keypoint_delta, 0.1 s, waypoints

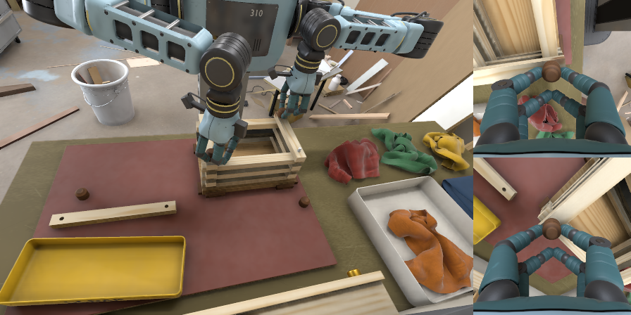R 4 387 331, 0 100 0, 50 0 86, 20, tips 19 -18 131, 19 18 131, -19 7 127, -19 -4 127. L 202 389 525, 0 100 0, -5 0 100, 20, tips 19 17 130, 19 -19 131, -19 -6 127, -19 6 127. Base. Camera 551, 9 76 65, 99 -12 0

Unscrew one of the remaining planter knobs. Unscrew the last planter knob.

R502499517528501508473501488t500517493i500474488m500488494r500512494 L494499514481501477518501524t499484493i500525489m500511495r500489495 B499500500
